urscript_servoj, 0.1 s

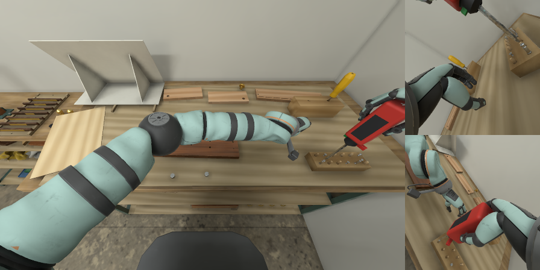R joints -1 83 46 120 131 -104 43, 382 -400 243, -1 6 -100, 94 34 1, 35, tips 11 15 104, 19 63 105, 2 64 105. L joints 98 -5 -80 60 45 -37 60, 484 -335 85, 30 -32 -90, -39 82 -42, 34, tips 13 -16 105, 18 -62 105, 4 -63 105. Torso joints 206. Base. Head 0 42. Camera 165 -4 480, 62 0 -79, 0 -100 0
servoj([-0.0159, 1.4409, 0.8001, 2.0880, 2.2941, -1.8229, 0.7419]) # right
rq_move(143) # right
set_thumb([0.011, 0.015, 0.104]) # right
set_index([0.019, 0.063, 0.105]) # right
set_middle([0.002, 0.064, 0.105]) # right
servoj([1.7159, -0.0861, -1.3939, 1.0498, 0.7898, -0.6541, 1.0487]) # left
rq_move(147) # left
set_thumb([0.013, -0.016, 0.105]) # left
set_index([0.018, -0.062, 0.105]) # left
set_middle([0.004, -0.063, 0.105]) # left
set_torso([0.206])
set_base([0.000, 0.000, 0.0000])
set_head([-0.0014, 0.7325])

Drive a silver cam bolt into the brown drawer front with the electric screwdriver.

servoj([-0.0286, 1.4270, 0.8244, 2.1464, 2.2605, -1.8252, 0.7659]) # right
rq_move(191) # right
set_thumb([0.017, 0.060, 0.083]) # right
set_index([0.018, 0.037, 0.097]) # right
set_middle([0.003, 0.043, 0.097]) # right
servoj([1.7153, -0.0850, -1.3933, 1.0529, 0.7880, -0.6559, 1.0507]) # left
set_middle([0.004, -0.062, 0.105]) # left
set_base([0.000, 0.000, 0.0005])
